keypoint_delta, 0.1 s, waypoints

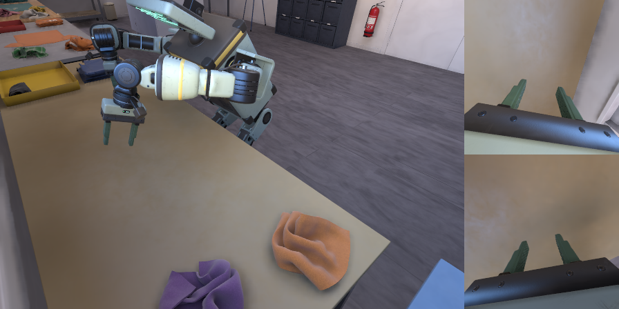R -521 492 1142, -1 100 -1, -25 1 97, 54. L -340 455 654, -33 93 -18, -81 -38 -46, 60. Base. Camera 626, 0 61 79, 100 0 0

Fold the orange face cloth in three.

R499500500501499500501499500 L500501499 B498534506
